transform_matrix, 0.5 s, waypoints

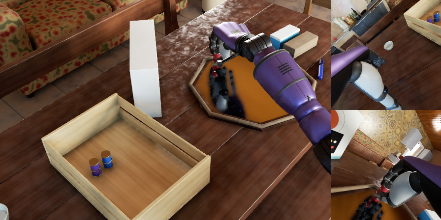R 1150 -950 822, 41 -22 -88, 78 -42 47, 21, tips 26 55 217, 37 106 219, 7 99 219, -21 99 213, -48 102 191. L 818 196 901, 0 0 -100, -100 0 0, 168, tips 26 19 216, 37 -182 218, 7 -183 219, -22 -184 213, -49 -181 180. Camera 292 199 1790, 54 -51 -67, -72 -69 -5
right matrix: 0.471 0.780 0.412 1.150 0.882 -0.415 -0.222 -0.950 -0.002 0.468 -0.883 0.822; gripper: 0.021; thumb: 0.026 0.055 0.217; index: 0.037 0.106 0.219; middle: 0.007 0.099 0.219; ring: -0.021 0.099 0.213; little: -0.048 0.102 0.191
left matrix: 0.003 -1.000 -0.001 0.818 -1.000 -0.003 0.002 0.196 -0.002 0.001 -1.000 0.901; gripper: 0.168; thumb: 0.026 0.019 0.216; index: 0.037 -0.182 0.218; middle: 0.007 -0.183 0.219; ring: -0.022 -0.184 0.213; little: -0.049 -0.181 0.180

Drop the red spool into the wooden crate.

right matrix: 0.473 0.778 0.414 1.149 0.881 -0.417 -0.224 -0.951 -0.002 0.471 -0.882 0.878; gripper: 0.005; thumb: 0.027 0.067 0.214; index: 0.036 0.099 0.217; middle: 0.007 0.096 0.218
left matrix: 0.001 -1.000 0.002 0.818 -1.000 -0.001 0.000 0.196 0.000 -0.002 -1.000 0.901
